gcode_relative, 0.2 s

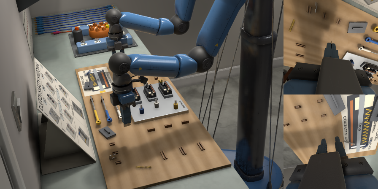R 478 -239 94, 0 0 -100, 100 -4 0, 27. L 566 299 114, 0 0 -100, 16 -99 0, 1. Base. Camera 754 1454 890, -19 -84 -50, -96 26 -8

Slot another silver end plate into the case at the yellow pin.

T2 G91 G1 X-33.3 Y-44.7 Z0.2 A0.1 B-0.2 C-1.3 S0.3
